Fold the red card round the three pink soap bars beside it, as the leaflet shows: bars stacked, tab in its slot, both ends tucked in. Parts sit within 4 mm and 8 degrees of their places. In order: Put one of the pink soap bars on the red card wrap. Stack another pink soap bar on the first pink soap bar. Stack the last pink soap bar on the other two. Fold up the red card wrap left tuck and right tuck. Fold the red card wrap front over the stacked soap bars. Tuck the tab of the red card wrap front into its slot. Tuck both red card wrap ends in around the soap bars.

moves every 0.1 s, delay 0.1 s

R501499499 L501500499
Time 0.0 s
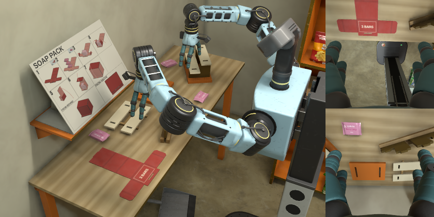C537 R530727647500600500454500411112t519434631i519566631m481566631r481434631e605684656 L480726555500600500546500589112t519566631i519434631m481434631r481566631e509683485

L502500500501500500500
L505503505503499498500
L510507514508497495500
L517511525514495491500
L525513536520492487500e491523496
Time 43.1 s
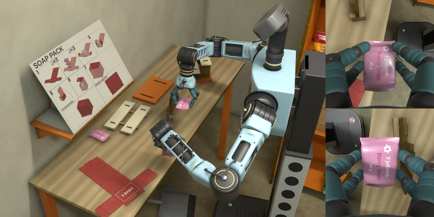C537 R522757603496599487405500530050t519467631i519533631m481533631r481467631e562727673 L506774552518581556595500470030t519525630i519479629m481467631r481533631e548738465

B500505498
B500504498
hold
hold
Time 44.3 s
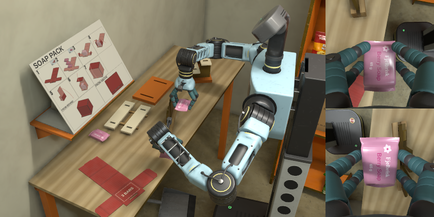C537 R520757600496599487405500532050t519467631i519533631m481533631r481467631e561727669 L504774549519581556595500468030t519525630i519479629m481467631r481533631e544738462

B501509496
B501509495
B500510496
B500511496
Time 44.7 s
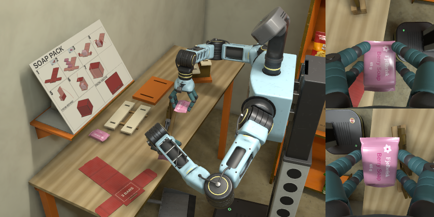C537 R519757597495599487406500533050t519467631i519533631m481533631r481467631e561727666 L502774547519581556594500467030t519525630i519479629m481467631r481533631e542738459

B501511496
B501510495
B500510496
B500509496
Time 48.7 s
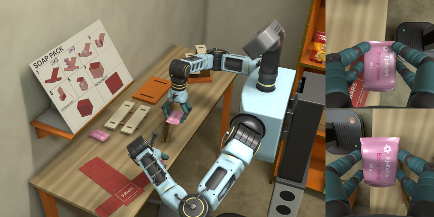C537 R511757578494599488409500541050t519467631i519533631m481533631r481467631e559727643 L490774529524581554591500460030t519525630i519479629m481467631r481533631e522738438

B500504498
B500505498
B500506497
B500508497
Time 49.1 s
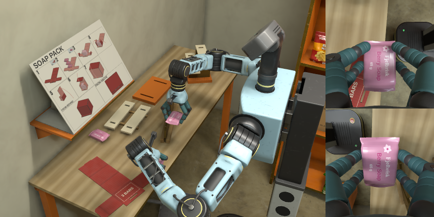C537 R511757577494599488409500541050t519467631i519533631m481533631r481467631e559727642 L489774528524581554591500459030t519525630i519479629m481467631r481533631e521738437

B500508497
B501509496
B501510496
B501510496
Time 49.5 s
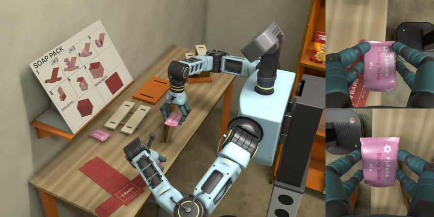C537 R510757575494599488409500542050t519467631i519533631m481533631r481467631e558727639 L487774526525581553591500458030t519525630i519479629m481467631r481533631e518738435

B500510496
B500510495
B500511495
B501510496
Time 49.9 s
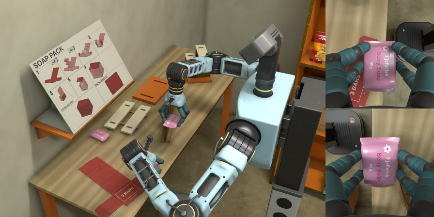C537 R508757572494599488410500543050t519467631i519533631m481533631r481467631e558727635 L485774523525581553590500457030t519525630i519479629m481467631r481533631e515738432

B501510496
B501509496
B500508496
B500507497
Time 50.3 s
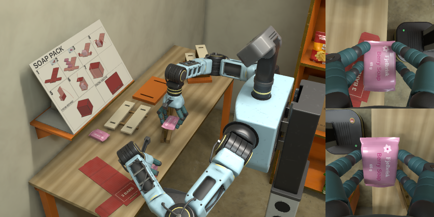C537 R507757569494599488410500544050t519467631i519533631m481533631r481467631e557727632 L483774521526581553590500456030t519525630i519479629m481467631r481533631e511738429

B500507498
B500506498
B500504498
B501503499
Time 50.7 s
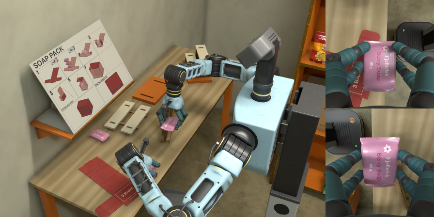C537 R506757567494599488411500545050t519467631i519533631m481533631r481467631e557727630 L482774519526581553589500455030t519525630i519479629m481467631r481533631e509738427

hold
hold
B500501499
B500502498
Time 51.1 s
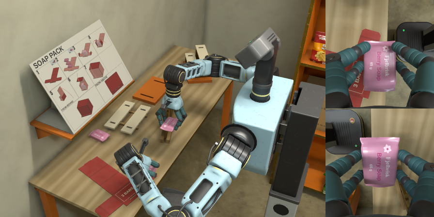C537 R505757567494599488411500545050t519467631i519533631m481533631r481467631e556727629 L482774519527581553589500455030t519525630i519479629m481467631r481533631e509738427

B500504498
B500505498
B500506498
B500507497
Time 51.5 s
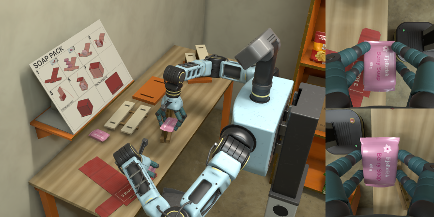C537 R505757566494599488411500546050t519467631i519533631m481533631r481467631e556727628 L481774518527581552589500454030t519525630i519479629m481467631r481533631e508738426

B500508497
B500509496
B501510496
B501510496
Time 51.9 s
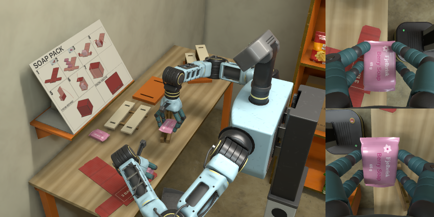C537 R504757564493599488412500547050t519467631i519533631m481533631r481467631e556727625 L479774516527581552588500453030t519525630i519479629m481467631r481533631e505738423

B501510496
B500510496
B500510496
B500510496
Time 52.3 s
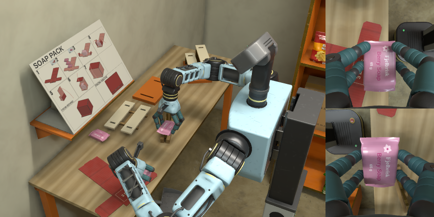C537 R502757561493599488412500548050t519467631i519533631m481533631r481467631e555727622 L477774514528581552588500452030t519525630i519479629m481467631r481533631e502738421

B501510495
B501510496
B501509496
B500508497
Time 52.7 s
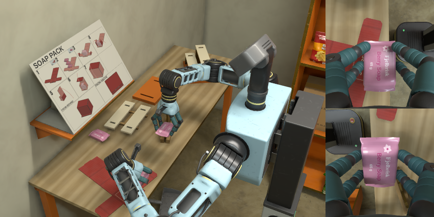C537 R501757559493599488413500549050t519467631i519533631m481533631r481467631e554727619 L475774512529581552587500451030t519525630i519479629m481467631r481533631e498738418

B500507497
B500506497
B500505498
B500504499
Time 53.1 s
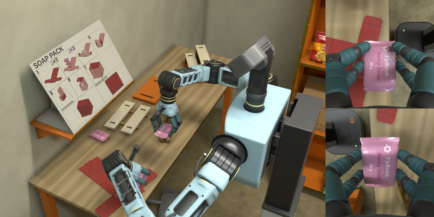C537 R500757556493599488413500550050t519467631i519533631m481533631r481467631e554727616 L473774510529581551587500450030t519525630i519479629m481467631r481533631e496738416

B500503499
hold
hold
B500501499
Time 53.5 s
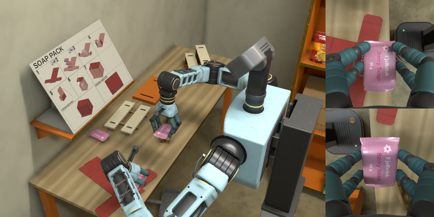C537 R499757556493599488413500550050t519467631i519533631m481533631r481467631e553727615 L473774509529581551587500450030t519525630i519479629m481467631r481533631e495738415

B501503499
B501504498
B500505498
B500507497
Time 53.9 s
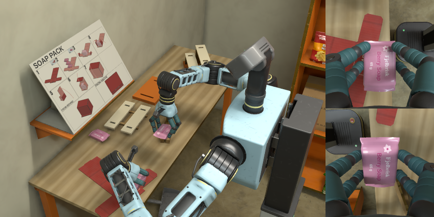C537 R499757555493599488414500550050t519467631i519533631m481533631r481467631e553727615 L472774509530581551586500450030t519525630i519479629m481467631r481533631e494738415

B500508497
B500508497
B501509497
B501510496
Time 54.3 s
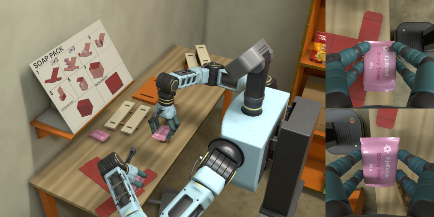C537 R498757553493599488414500551050t519467631i519533631m481533631r481467631e552727612 L471774507530581551586500449030t519525630i519479629m481467631r481533631e492738413

B501510495
B500510495
B500510496
B500510496
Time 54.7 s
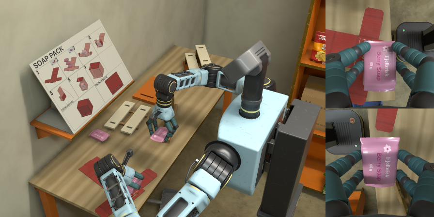C537 R496757551493599489415500552050t519467631i519533631m481533631r481467631e551727609 L468774505531581550585500448030t519525630i519479629m481467631r481533631e488738411

B501510496
B501510496
B501510496
B500509496
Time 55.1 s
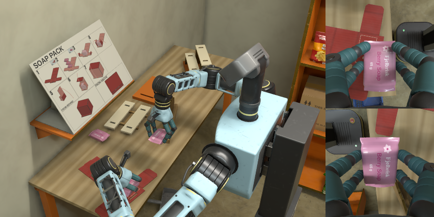C537 R494757548493599489415500553050t519467631i519533631m481533631r481467631e550727606 L466774502531581550585500447030t519525630i519479629m481467631r481533631e485738408

B500507497
B500506498
B500505498
B500504498
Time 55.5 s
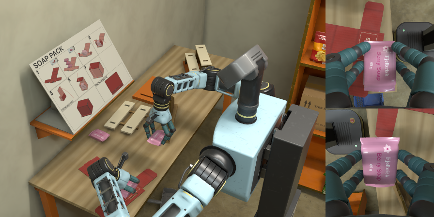C537 R493757546492599489416500554050t519467631i519533631m481533631r481467631e550727603 L464774501532581550584500446030t519525630i519479629m481467631r481533631e482738406

B500503498
hold
hold
B500501500
